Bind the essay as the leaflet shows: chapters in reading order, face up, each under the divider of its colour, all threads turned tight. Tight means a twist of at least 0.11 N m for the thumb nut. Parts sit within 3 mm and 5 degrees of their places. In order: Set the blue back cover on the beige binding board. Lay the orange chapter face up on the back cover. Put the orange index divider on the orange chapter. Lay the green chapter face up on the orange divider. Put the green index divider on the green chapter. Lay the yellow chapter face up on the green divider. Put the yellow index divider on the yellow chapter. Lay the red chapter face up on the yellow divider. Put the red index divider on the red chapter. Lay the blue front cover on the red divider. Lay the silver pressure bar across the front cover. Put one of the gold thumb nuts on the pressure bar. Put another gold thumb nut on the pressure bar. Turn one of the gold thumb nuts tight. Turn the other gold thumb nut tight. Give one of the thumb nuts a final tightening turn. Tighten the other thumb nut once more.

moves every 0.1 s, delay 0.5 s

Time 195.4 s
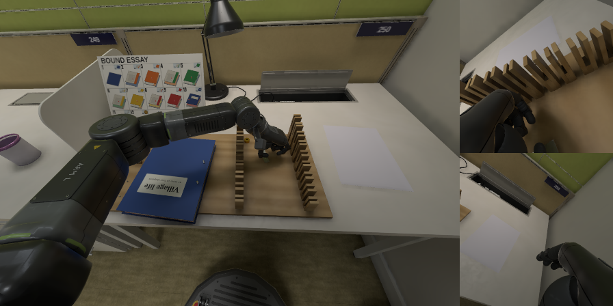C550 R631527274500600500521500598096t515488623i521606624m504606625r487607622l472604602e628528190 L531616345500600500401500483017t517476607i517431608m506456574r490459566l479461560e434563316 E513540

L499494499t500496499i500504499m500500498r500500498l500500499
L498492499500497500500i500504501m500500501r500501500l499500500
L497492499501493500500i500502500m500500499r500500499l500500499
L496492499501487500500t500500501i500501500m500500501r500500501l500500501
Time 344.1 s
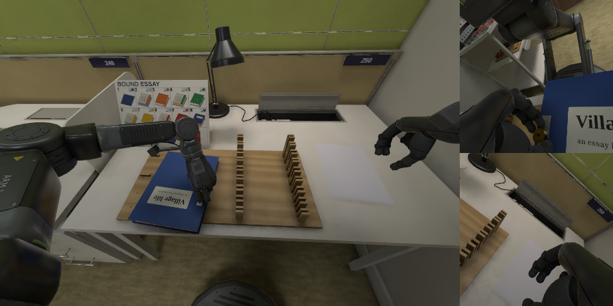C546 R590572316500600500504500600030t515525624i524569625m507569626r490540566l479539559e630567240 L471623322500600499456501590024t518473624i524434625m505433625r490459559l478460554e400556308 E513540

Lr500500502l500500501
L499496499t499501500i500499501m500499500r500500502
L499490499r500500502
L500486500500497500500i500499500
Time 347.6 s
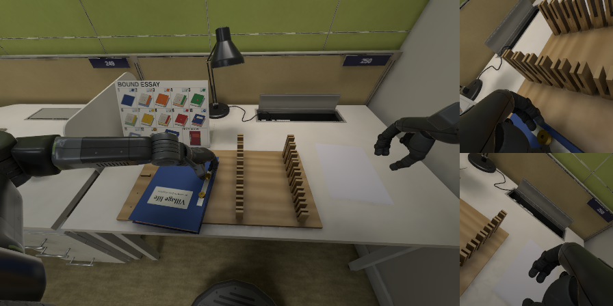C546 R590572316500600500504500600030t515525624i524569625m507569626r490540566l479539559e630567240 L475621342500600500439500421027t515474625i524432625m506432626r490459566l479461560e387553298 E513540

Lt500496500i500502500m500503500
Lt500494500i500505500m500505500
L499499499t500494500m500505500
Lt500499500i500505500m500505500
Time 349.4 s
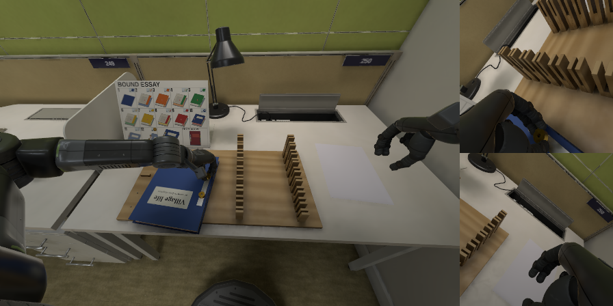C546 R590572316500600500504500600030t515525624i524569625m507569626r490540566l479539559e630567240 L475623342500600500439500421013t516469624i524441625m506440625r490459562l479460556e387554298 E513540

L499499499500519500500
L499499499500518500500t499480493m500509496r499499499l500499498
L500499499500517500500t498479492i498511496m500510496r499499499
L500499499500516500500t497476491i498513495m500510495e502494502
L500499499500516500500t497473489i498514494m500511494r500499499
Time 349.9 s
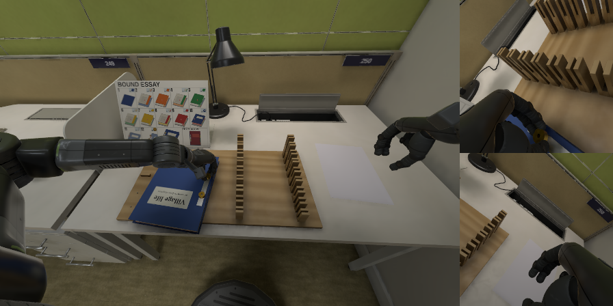C546 R590572316500600500504500600030t515525624i524569625m507569626r490540566l479539559e630567240 L475623342500600500430500428013t517469624i523441625m506441625r490459558l479459553e387553297 E513540

L500499499500516500500t497472488i498515494m500512494
L500499499501513500500i498514494
L499498499501509500500
L500498499500506500500
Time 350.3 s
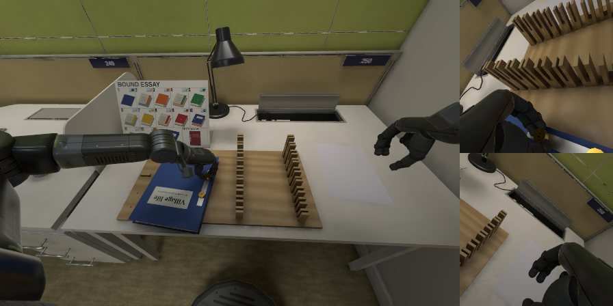C546 R590572316500600500504500600030t515525624i524569625m507569626r490540566l479539559e630567240 L475623342500600500416500446012t519468624i523440625m506442625r490458557l478459551e387551297 E513540

L500499500500505500500t495473489
L500499500500506500500
L500498500500506500500
L500498499500506500500
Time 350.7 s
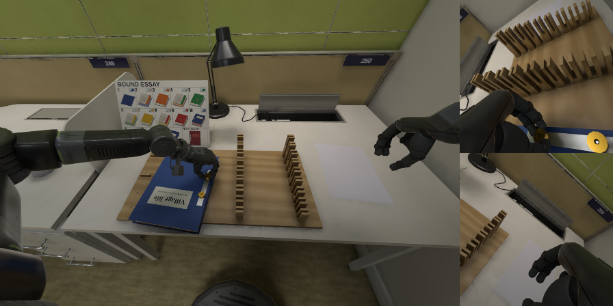C546 R590572316500600500504500600030t515525624i524569625m507569626r490540566l479539559e630567240 L475623342500600500406500465011t519468624i524441625m506441625r490457556l478458551e387551298 E513540

L500499499500506500500
L500499499500506500500t494473488i497513495
L500498499500505500500
L500498498500505500500
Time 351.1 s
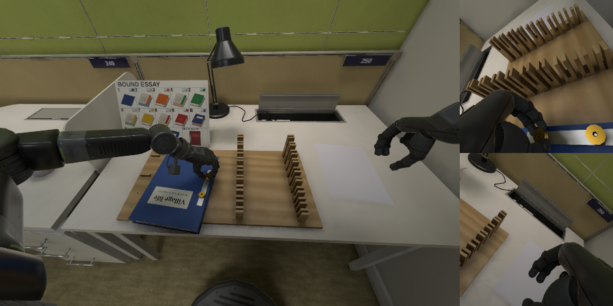C546 R590572316500600500504500600030t515525624i524569625m507569626r490540566l479539559e630567240 L475623342500600500404500472011t519468624i525441625m506442625r490457556l478458551e388552299 E513540

L501499498500507500500
L501498498500511499500e504501504
L501498498500514499500t500474489m500511495
L501498498500512500500
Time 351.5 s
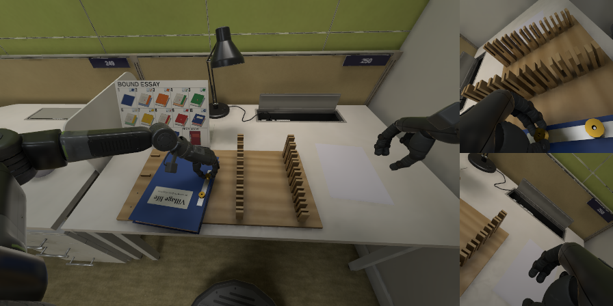C546 R590572316500600500504500600030t515525624i524569625m507569626r490540566l479539559e630567240 L474623342500600500402500479011t514467624i525441625m506442625r490457556l478458551e389553299 E513540

L501498498500508500500
L500498498500506500500
L500498498500506500500
L500499498500506500500i496515494m499510495
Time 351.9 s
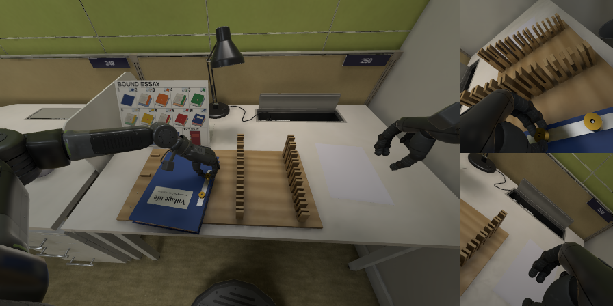C546 R590572315500600500504500600030t515525624i524569625m507569626r490540566l479539559e630567239 L474623342501600500400501494011t514467624i525440625m506442625r490457556l478458551e390553300 E513540

L500499498500507501500
L500498498500511501500
L500499498500515500500
L500499498500516500500
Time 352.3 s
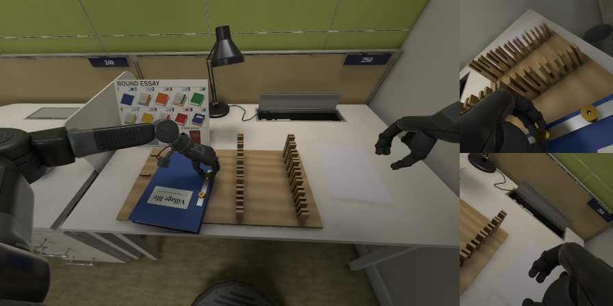C546 R590572315500600500504500600030t515525624i524569625m507569626r490540566l479539559e630567239 L474623342501600500400501504011t515467624i525440625m507443625r490457556l478458551e391554301 E513540

L500498498500516500500
L500498498500513500500
L500498498500509500500e507498505
L499498498500506500500t496474489i497517493m500508496
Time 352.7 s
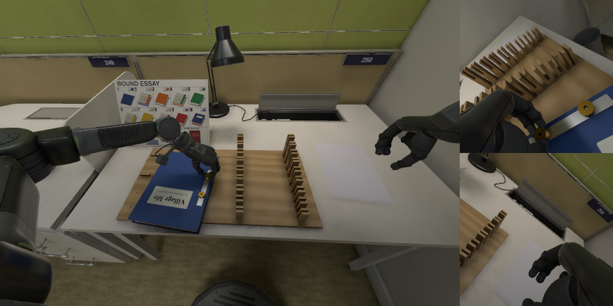C546 R590572315500600500504500600030t515525624i524569625m507569626r490540566l479539559e630567239 L474623342500600500401500516011t516467624i524439625m506443625r490457556l478458551e393556303 E513540

L500499499500499500500
hold
hold
hold
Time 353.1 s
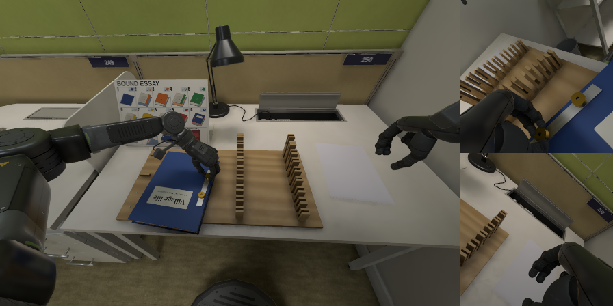C546 R590572315500600500504500600030t515525624i524569625m507569626r490540566l479539559e630567239 L475623342501600500407501536011t517467624i524439625m506444624r490457556l478458551e396557305 E513540

hold
Lt497481494i498512496m500505498
Lt499494498i499504499m500502499
Lt500501500i500499500m500499500
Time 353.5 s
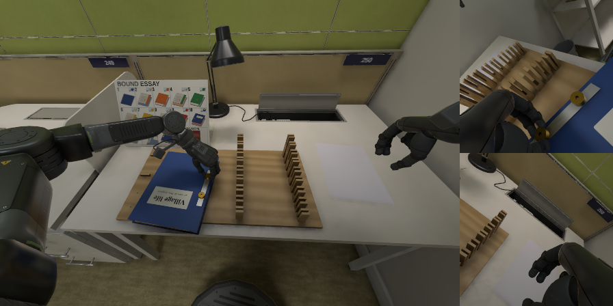C546 R590572315500600500504500600030t515525624i524569625m507569626r490540566l479539559e630567240 L475623342501600500406501535011t517467624i524439625m506444624r490457556l478458551e396556305 E513540

Lt500501500i500499500m500498500
Lt499501500i500498500m500498500
Lt499502500i500498500m500497500
L499499499t498505500i500495500m500492500r500501502l500501501
Lt498505500m500490500r500500504l500501503
Lt498502500i500498500m501493501r500501504
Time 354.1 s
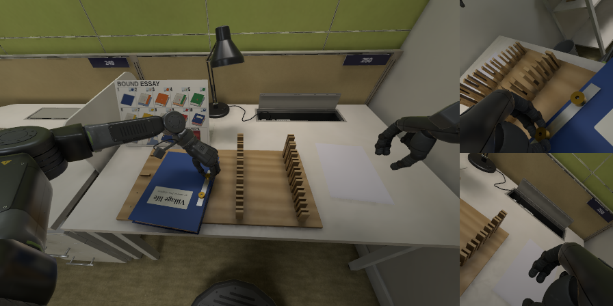C546 R590572315500600500504500600030t515525624i524569625m507569626r490540566l479539559e630567240 L475623342501600500406501535014t518469624i524438626m506443625r490457556l478458551e396556305 E513540

Lm501498501r500502506l501501505
hold
Lm500501500r500501505l500500503
Lr500500502l500500502
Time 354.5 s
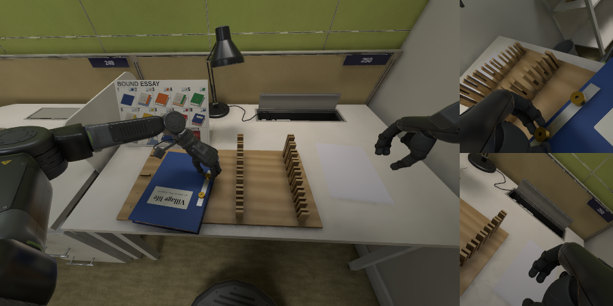C546 R590572315500600500504500600030t515525624i524569625m507569626r490540566l479539559e630567240 L475623342501600500407501535027t516474624i524432626m506433625r490458559l478459553e396556305 E513540

Lr500500502l500500502
hold
L500497499t500501500i499499500m500499500
L500491499l501501501
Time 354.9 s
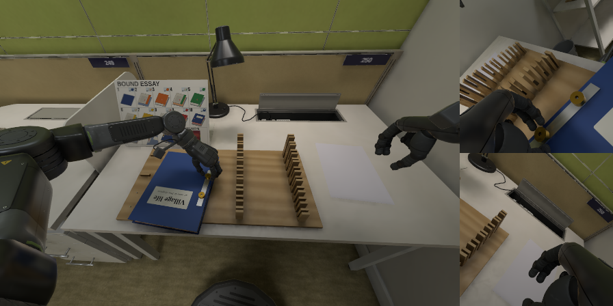C546 R590572315500600500504500600030t515525624i524569625m507569626r490540566l479539559e630567240 L475623342501600500407501535026t515474624i524433626m507433626r490460564l478460557e396556305 E513540

L499486499500499500500
L499488496500496500500
L498491491500492500500
L497494484500486500500
L496495478500480500500
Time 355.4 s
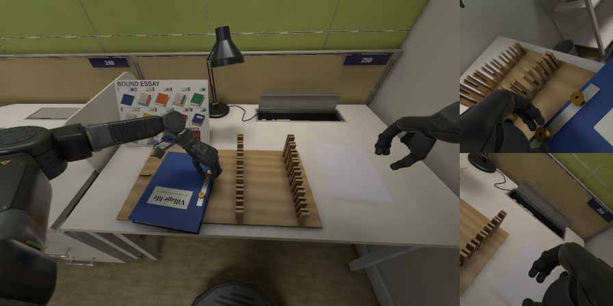C546 R590572315500600500504500600030t515525624i524569625m507569626r490540566l479539559e630567240 L475621342501600500406501535028t515475624i523432626m506432626r490460566l479461559e396556305 E513540

L495497473500475500500
L495498471500473500500
L495500472500474500500
L496501476500478500500
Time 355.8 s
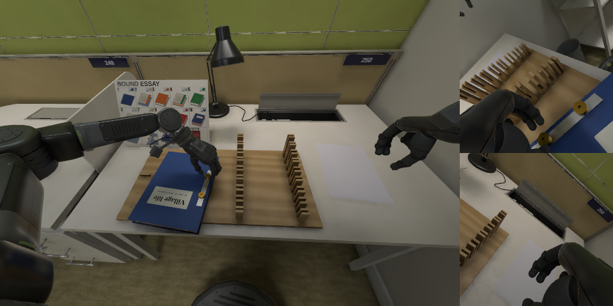C546 R590572315500600500504500600030t515525624i524569625m507569626r490540566l479539559e630567240 L474618339500600500403500524028t515475624i523432626m506432626r490460566l479461560e391554301 E513540

L498503483500484500500
L499504489499490500500
L499503495499495500500
hold
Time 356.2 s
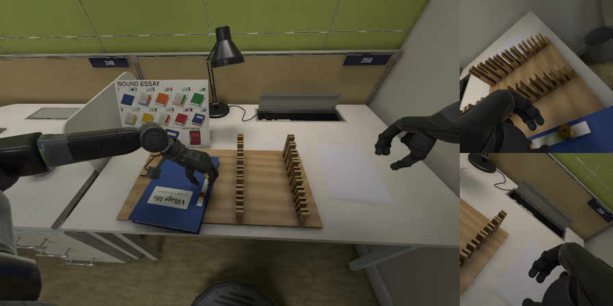C546 R590572315500600500504500600030t515525624i524569625m507569626r490540566l479539559e630567240 L472617327500600500401500486028t515475624i523432626m506432626r490460566l479461560e381551291 E513540

hold
L500499499
L500501499
L500504498
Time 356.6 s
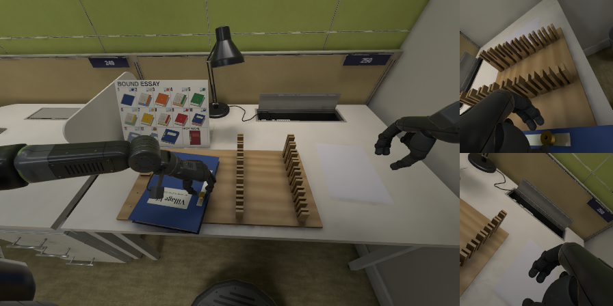C546 R590572316500600500504500600030t515525624i524569625m507569626r490540566l479539559e630567240 L471619322500600500405500470028t515475624i523432626m506432626r490460566l479461560e378552288 E513540

L499506498
L499506498
L500505499
L500504499
L500502499
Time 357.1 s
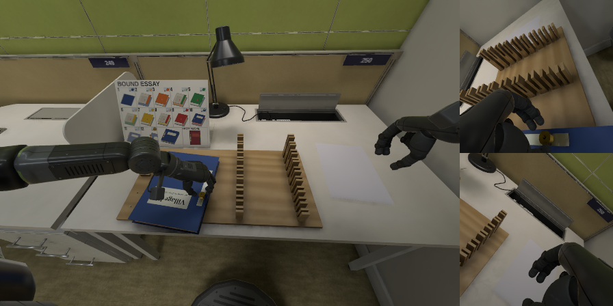C546 R590572316500600500504500600030t515525624i524569625m507569626r490540566l479539559e630567240 L471620322500600500405500470028t515475624i523432626m506432626r490460566l479461560e378552288 E513540

hold
L500499499
Lt500498500i500504500m500503500
Lt500495500i500506500m500506500
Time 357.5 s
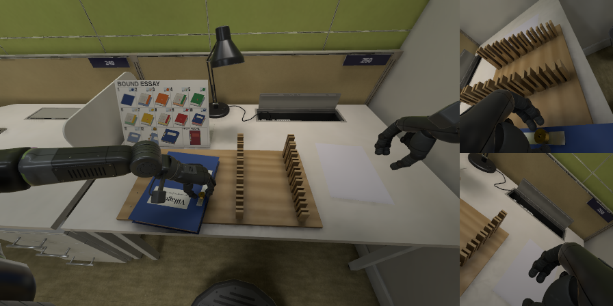C546 R590572316500600500504500600030t515525624i524569625m507569626r490540566l479539559e630567240 L471622322500600500405500470028t515475624i523432626m506432626r490460566l479461560e379553288 E513540

Li500506500
Lt500496500i500506500m500506500
Lt500496500i500506500m500506500
Li500506499m500501499
Lt500496499i500503499m500504498
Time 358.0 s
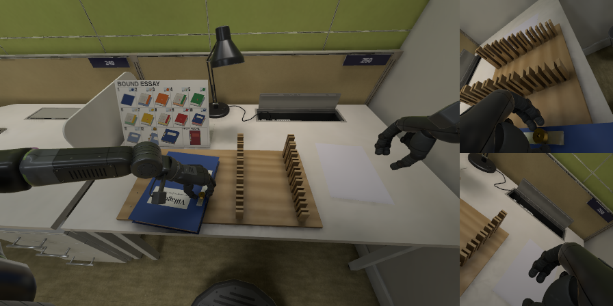C546 R590572316500600500504500600030t515525624i524569625m507569626r490540566l479539559e630567240 L471623322500600500405500470023t515473624i523435626m506435626r490460566l479461560e379553288 E513540

Lt501484495i499508497m499509496r500500498l500499498
Lt502479492i498510496m499512495r500500497l500500497
Lr500500497l501500497
Lt501480493i498511496m499512495r500500497l501500497
